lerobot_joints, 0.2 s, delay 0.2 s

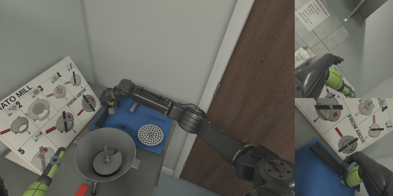R joints 70 31 -51 52 43 -63 -3, 709 -341 41, 7 -29 -96, 98 21 0, 22, tips 15 27 124, 24 64 126, 6 64 125, -9 40 61, -21 40 55. L joints 58 30 -30 135 9 -78 132, 497 97 413, 64 -76 12, -75 -65 -10, 96, tips 15 12 123, 21 -106 124, 4 -106 125, -13 -107 122, -28 -104 102. Torso joints 429. Camera 239 135 727, 35 -64 -68, -84 -54 7
{"right_j1.pos": 69.7, "right_j2.pos": 30.8, "right_j3.pos": -50.8, "right_j4.pos": 52.4, "right_j5.pos": 42.7, "right_j6.pos": -62.7, "right_j7.pos": -2.9, "right_grip.pos": 23, "right_thumb_x.pos": 15.2, "right_thumb_y.pos": 26.9, "right_thumb_z.pos": 124.0, "right_index_x.pos": 23.6, "right_index_y.pos": 64.0, "right_index_z.pos": 125.5, "right_middle_x.pos": 5.7, "right_middle_y.pos": 64.0, "right_middle_z.pos": 125.0, "right_ring_x.pos": -9.4, "right_ring_y.pos": 40.3, "right_ring_z.pos": 61.3, "right_little_x.pos": -20.6, "right_little_y.pos": 39.7, "right_little_z.pos": 55.2, "left_j1.pos": 58.0, "left_j2.pos": 29.9, "left_j3.pos": -29.9, "left_j4.pos": 135.2, "left_j5.pos": 9.2, "left_j6.pos": -77.7, "left_j7.pos": 131.5, "left_grip.pos": 100, "left_thumb_x.pos": 15.0, "left_thumb_y.pos": 12.0, "left_thumb_z.pos": 123.1, "left_index_x.pos": 21.1, "left_index_y.pos": -105.6, "left_index_z.pos": 124.2, "left_middle_x.pos": 4.0, "left_middle_y.pos": -106.2, "left_middle_z.pos": 125.3, "left_ring_x.pos": -12.6, "left_ring_y.pos": -106.9, "left_ring_z.pos": 121.5, "left_little_x.pos": -28.2, "left_little_y.pos": -104.4, "left_little_z.pos": 102.2, "t1.pos": 429.0}

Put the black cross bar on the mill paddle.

{"right_j1.pos": 72.1, "right_j2.pos": 30.8, "right_j3.pos": -50.2, "right_j4.pos": 53.0, "right_j5.pos": 43.3, "right_j6.pos": -65.7, "right_j7.pos": -3.6, "right_grip.pos": 8, "right_thumb_x.pos": 18.1, "right_thumb_y.pos": 54.7, "right_thumb_z.pos": 113.6, "right_index_x.pos": 21.4, "right_index_y.pos": 48.2, "right_index_z.pos": 120.4, "right_middle_x.pos": 5.2, "right_middle_y.pos": 50.3, "right_middle_z.pos": 119.1, "right_ring_x.pos": -10.4, "right_ring_y.pos": 40.4, "right_ring_z.pos": 57.6, "right_little_x.pos": -20.8, "right_little_y.pos": 40.2, "right_little_z.pos": 52.5, "left_j1.pos": 58.0, "left_j2.pos": 29.9, "left_j3.pos": -29.9, "left_j4.pos": 135.2, "left_j5.pos": 9.2, "left_j6.pos": -77.7, "left_j7.pos": 131.5, "left_grip.pos": 100, "left_thumb_x.pos": 15.0, "left_thumb_y.pos": 12.0, "left_thumb_z.pos": 123.1, "left_index_x.pos": 21.1, "left_index_y.pos": -105.6, "left_index_z.pos": 124.2, "left_middle_x.pos": 4.0, "left_middle_y.pos": -106.2, "left_middle_z.pos": 125.3, "left_ring_x.pos": -12.6, "left_ring_y.pos": -106.9, "left_ring_z.pos": 121.5, "left_little_x.pos": -28.2, "left_little_y.pos": -104.4, "left_little_z.pos": 102.2, "t1.pos": 429.0}
